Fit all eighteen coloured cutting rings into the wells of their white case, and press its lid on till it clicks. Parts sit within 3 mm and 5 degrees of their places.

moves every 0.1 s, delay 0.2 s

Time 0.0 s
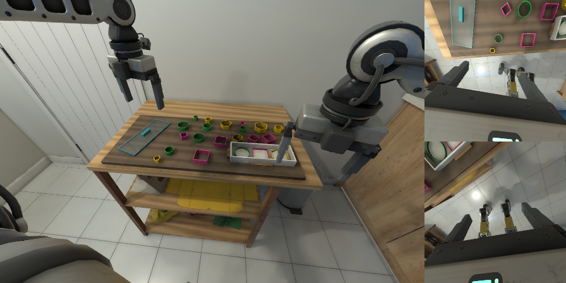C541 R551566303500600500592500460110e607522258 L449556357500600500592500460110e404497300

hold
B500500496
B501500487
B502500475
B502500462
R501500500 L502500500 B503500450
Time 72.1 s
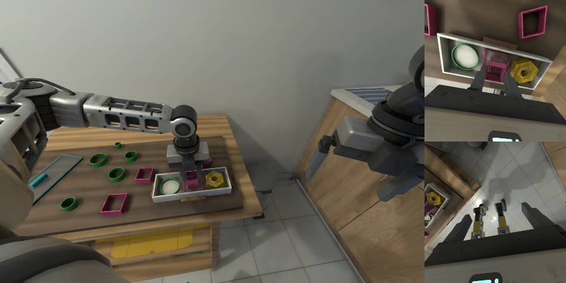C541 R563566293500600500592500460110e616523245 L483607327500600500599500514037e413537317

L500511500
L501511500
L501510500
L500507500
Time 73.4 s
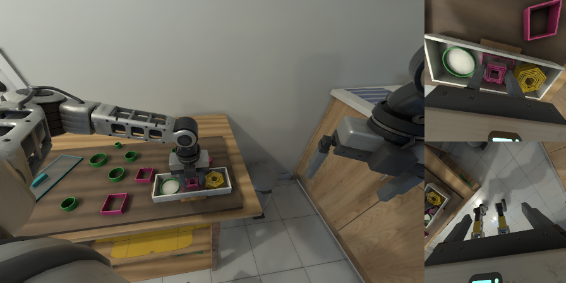C541 R563566293500600500592500460110e616523245 L483614327500600500599500513045e414540318

L509490527500488500514e510495506
L512497535500484500500e515499508
L512500536500483500500e519500509
L512501535500482500500e521502509
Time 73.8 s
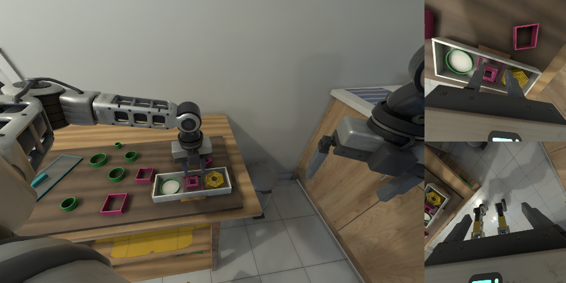C541 R563566293500600500592500460110e616524245 L486607334500600500597500525058e416537319

L512501534500483500500e520501508
L510503530500486500500
L508504524501489500500
L504506513
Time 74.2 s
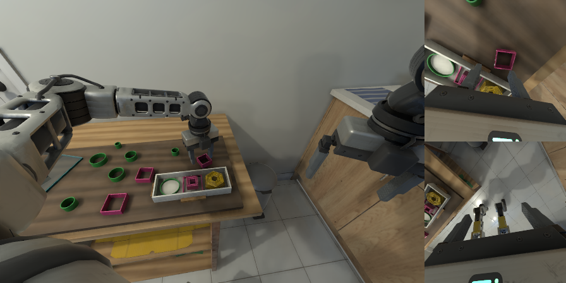C541 R563565293500600500592500460110e616523245 L491607349500600499587501549059e424537323

L501507504
hold
hold
L500500500
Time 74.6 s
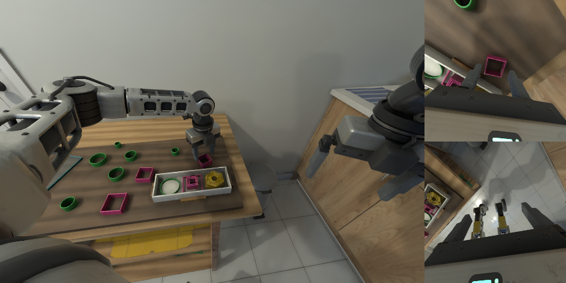C541 R563565293500600500592500460110e616523245 L492609354500600500584500555059e429539324

hold
L500501500
L500506499
L500511499
L500515500
L500515500
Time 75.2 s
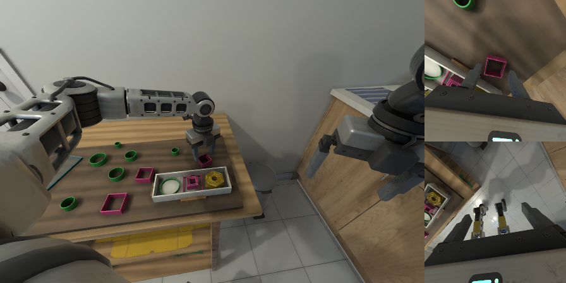C541 R563565293500600500592500460110e616523245 L492610354500600500584500554059e429539324

L500509500
L500503500
hold
L500500500500500499481
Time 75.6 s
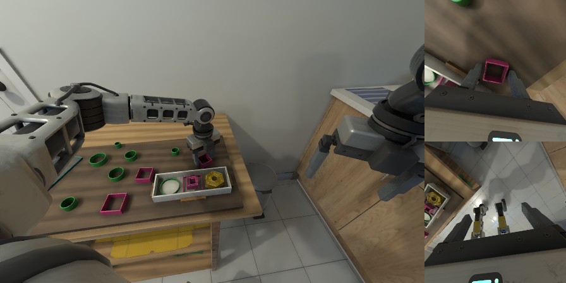C541 R563565293500600500592500460110e616523245 L492616354500600500584500555059e430542324

hold
hold
hold
L500498500
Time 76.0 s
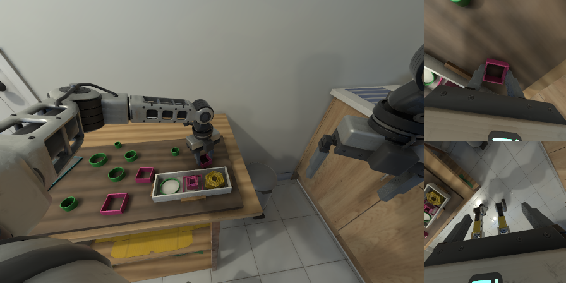C541 R563565293500600500592500460110e616523245 L492616354500600500584499555044e429542324

L500486500500500501495
L499474498500501500500
L496471489500506500500
L492475477500512500500
L490484468499516500500e479488493
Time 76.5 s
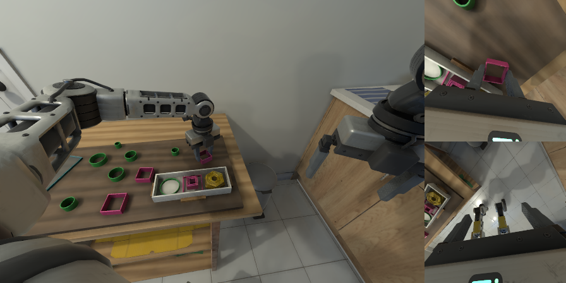C541 R563565293500600500592500460110e616523245 L492609353500600501585499553044e428540324

L488492464499517500500
L487498462499518501500
L487500463500517501500
L490501468500514500500
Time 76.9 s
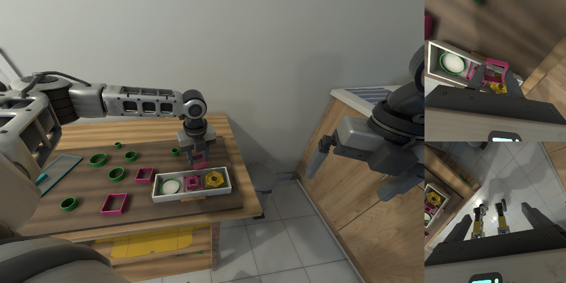C541 R563566293500600500592500460110e616523245 L488603339500600500595499532044e420535321

L492501476499510500500
L496503487499505500500
L499504496500502500500
L500505500
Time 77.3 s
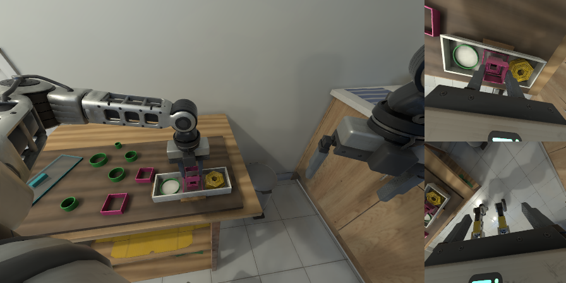C541 R563566293500600500592500460110e616523245 L483603327500600500599500514044e413536318

L500504500
hold
L500501500
hold
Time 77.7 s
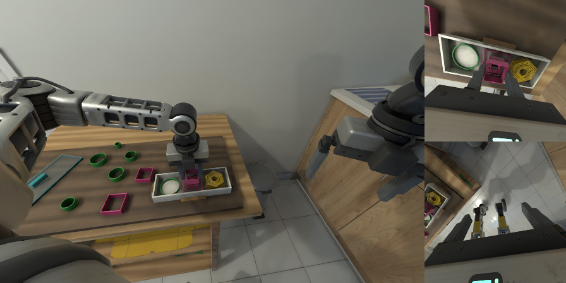C541 R563566293500600500592500460110e616523245 L483605327500600500599500513044e413536317

hold
L500504500
L500508499
L500510499
L500509500
